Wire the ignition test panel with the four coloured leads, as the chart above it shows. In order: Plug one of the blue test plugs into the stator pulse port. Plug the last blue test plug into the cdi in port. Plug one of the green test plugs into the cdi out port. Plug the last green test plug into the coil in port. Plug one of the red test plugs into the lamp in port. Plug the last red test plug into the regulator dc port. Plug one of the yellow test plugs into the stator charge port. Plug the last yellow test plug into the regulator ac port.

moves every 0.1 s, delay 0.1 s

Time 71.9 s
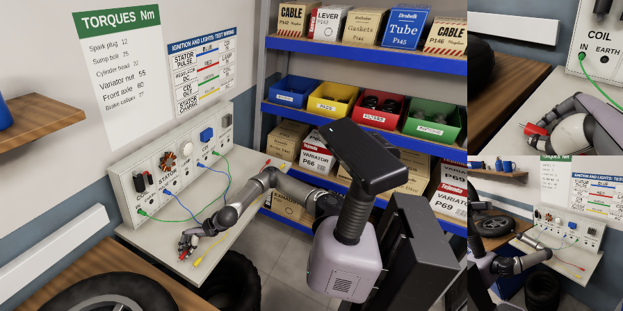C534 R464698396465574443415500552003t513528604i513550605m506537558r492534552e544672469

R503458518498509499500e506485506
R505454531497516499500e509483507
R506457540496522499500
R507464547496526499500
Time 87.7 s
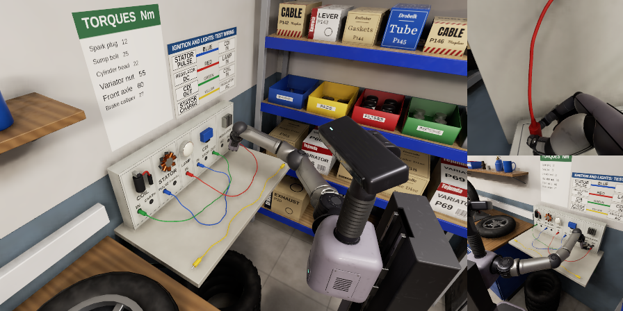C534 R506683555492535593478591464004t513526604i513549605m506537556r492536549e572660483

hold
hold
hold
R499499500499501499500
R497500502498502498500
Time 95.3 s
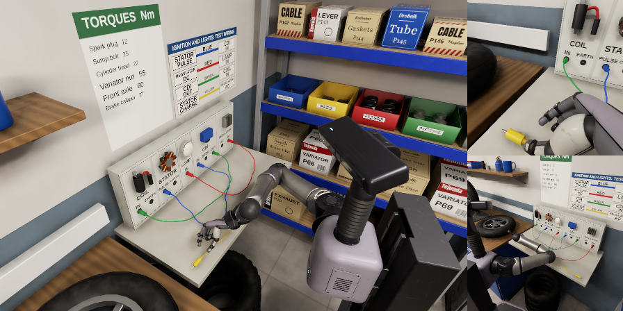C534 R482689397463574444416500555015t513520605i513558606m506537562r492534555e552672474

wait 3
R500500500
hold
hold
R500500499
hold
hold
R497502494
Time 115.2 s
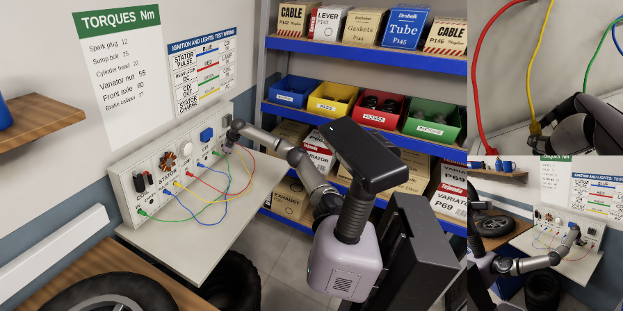C534 R498683542486553583466577445004t513527605i513550605m505537555r492535549e572656482

R495500502
R495499502500501499500
R495499502
R495499502
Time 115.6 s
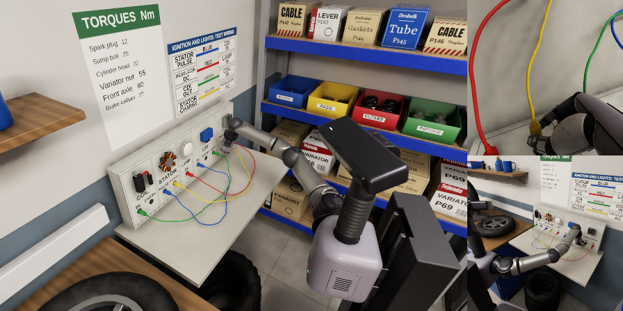C534 R497683544489555583467577445004t513527605i513550605m505537555r492535549e567655481

R497499501500500500500
Rt499506499i501494499m500500501r500500501
Rt499507498i501493498
R499499499t499508498i502492498m500500499
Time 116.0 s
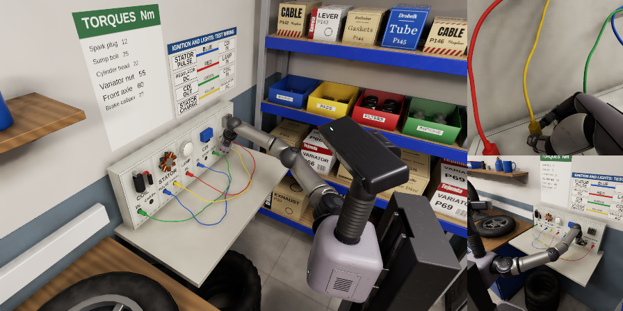C534 R496683544489555583467577445003t513528605i513550606m505537556r492535549e564655480

Rt499509497i501490497r500501499
R498499499t500514495i502486495
R497499500t501522491i504478490
R496499502t502527487i505473485m500500499r500500499
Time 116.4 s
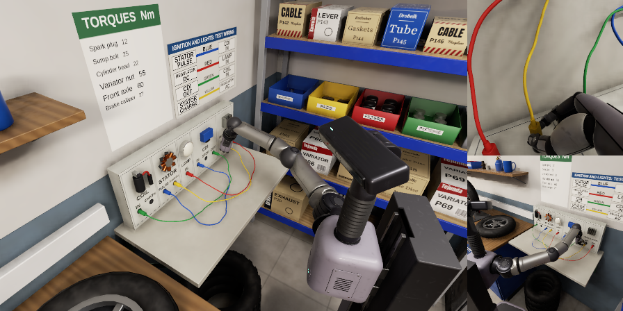C534 R496683544489555583467577445002t513528604i513549606m505537555r492536549e564655480

R494499503
R493499503i505472485m500500498r500500499
R492499503i505473486
R492500503
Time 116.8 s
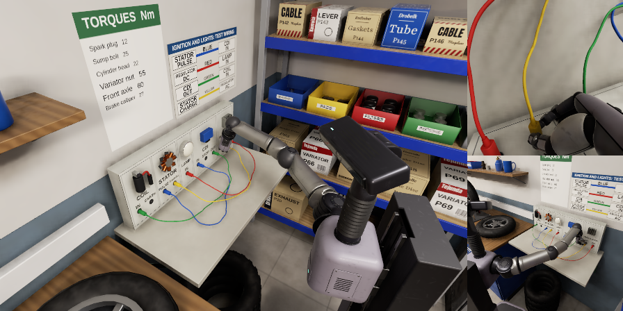C534 R495683545490555583467577445001t514529604i514549606m505537553r492536548e561654478

R492500503
R493500503
hold
R496500501
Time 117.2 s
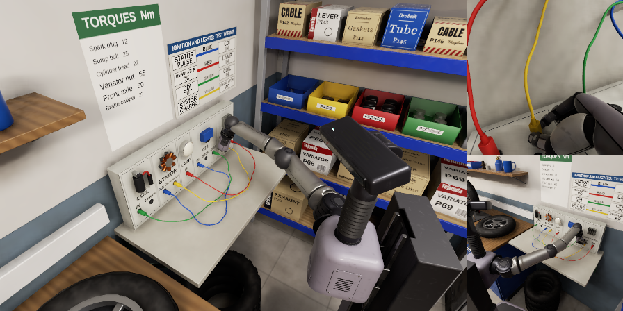C534 R494683546490556583467577444001t514530604i513549606m505537553r492536548e557654477

R498500500
R501500499
R503500497
R503500497
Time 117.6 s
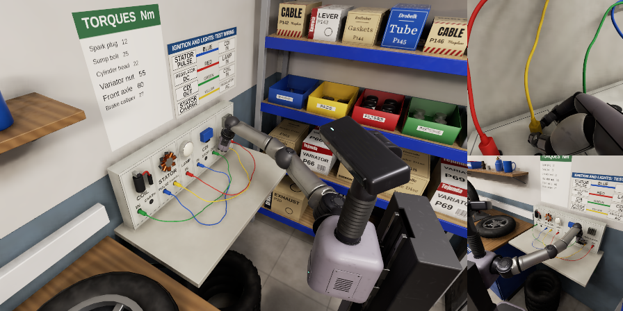C534 R494683546489555583467577445001t514529604i513549606m505537553r492536548e558654477

hold
Rt501524490i505474487m500501500r499501499
Rt502526488i506472485
hold
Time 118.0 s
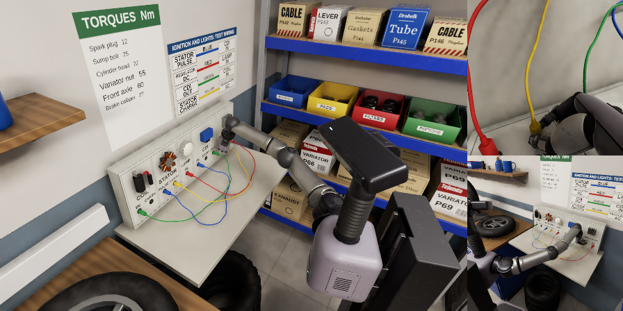C534 R494683545489555583467577445002t512529604i513548605m505538553r491536547e561654478

hold
Rt501517494i503483493
Rt500503499i500497499
R501498498t500499500i500501500
Rt500498500i500502500
R501495495t501497500i500503500
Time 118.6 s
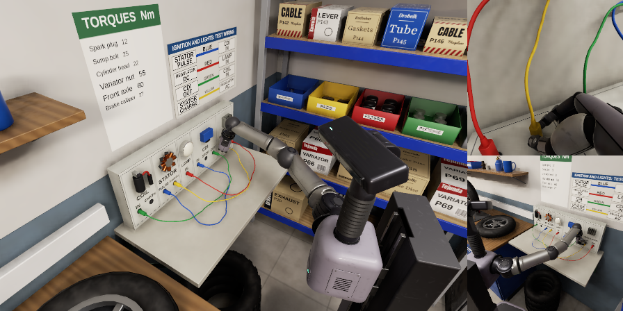C534 R494683545489555583467577445005t512527604i513550606m505538553r491537547e561654478

R502492490t500494500i499506500m500500501r500499501
R505485482498501501500t500494500i499508499m500498503r501498505
R508478475495502502500t500498500i499503499m500499504r501498505
R511470469489505505500t500492500i500509500m500499506r500498505
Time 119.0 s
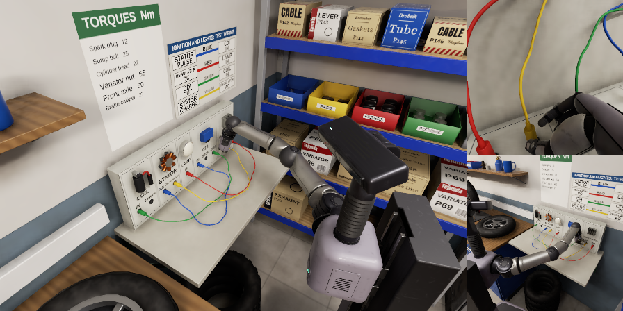C534 R495680541489556582467576444013t512521604i512557605m505537555r492535550e564654479

R515463466484508508500t500484500i500516500m500500504r500499504e518494504
R519458466480511510500t500477500i500523500m500501503e516494503
R522455467478512511500t501475499i501523499m500500503r500500502
R524454469478511511500i501516498
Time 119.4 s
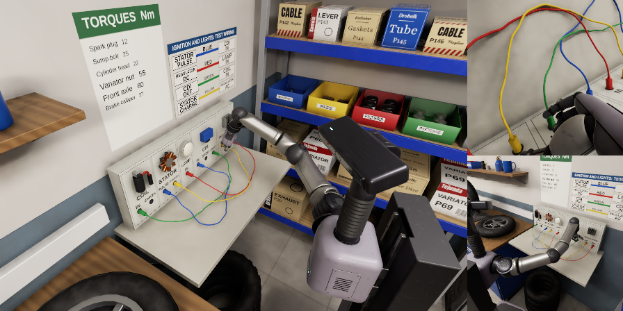C534 R500668530491569571454561435042t512502605i512578606m505537560r492534554e570651481

R525454471480510510500
R524458474484508507500m500500501
R521464479488506505500
R515473484493504503500
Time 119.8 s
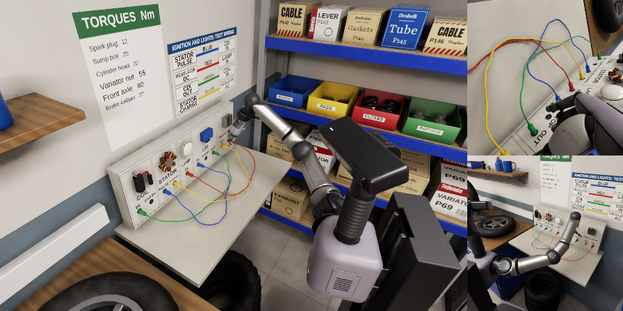C534 R509654520490583556441540430060t513490603i513587605m505537562r492534555e576648482

R510482489496502502500
R505490494
hold
hold
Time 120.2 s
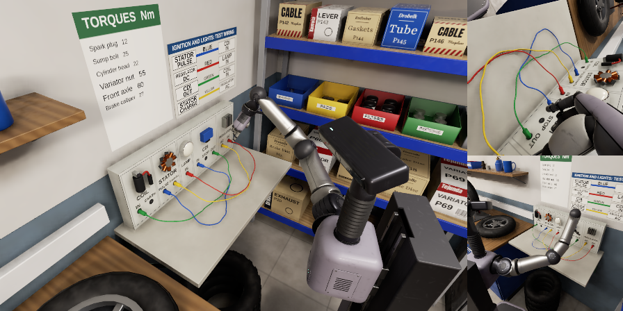C534 R512648517489585552438535430060t513489603i513587605m505537562r492534555e578647482

hold
hold
hold
hold
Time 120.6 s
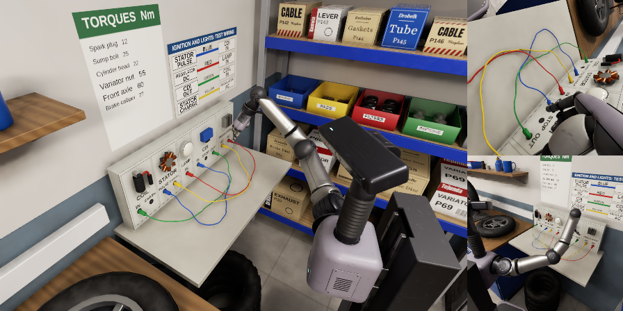C534 R512648517489585551438535430060t513489603i513587605m505537562r492534555e578646481

hold
hold
hold
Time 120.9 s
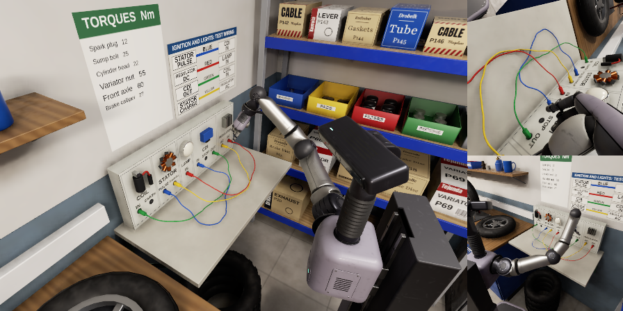C534 R512648517489585551438535430060t513489603i513587605m505537562r492534555e578646481

hold
hold
hold
hold
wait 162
done
